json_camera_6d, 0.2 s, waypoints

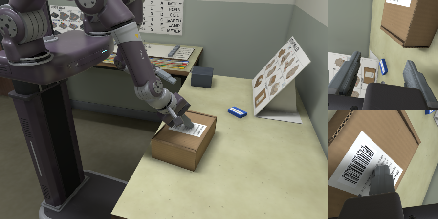R 85 49 853, 58 49 65, 66 -75 -2, 0. L 18 -81 975, 82 54 -18, -34 73 59, 70. Base. Camera 549, 1 -87 -49
{"right": {"position": [0.085, 0.049, 0.853], "rotation": [-0.483, -0.441, 0.756, 0.659, -0.752, -0.017], "gripper": 0.000}, "left": {"position": [0.018, -0.081, 0.975], "rotation": [-0.452, 0.426, -0.784, -0.343, 0.728, 0.593], "gripper": 0.070}, "base": [0.000, 0.000, 0.000]}

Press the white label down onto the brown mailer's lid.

{"right": {"position": [0.082, 0.043, 0.851], "rotation": [-0.483, -0.444, 0.755, 0.664, -0.748, -0.015], "gripper": 0.000}, "left": {"position": [0.019, -0.080, 0.975], "rotation": [-0.451, 0.426, -0.784, -0.342, 0.729, 0.593], "gripper": 0.070}, "base": [0.000, 0.000, 0.000]}
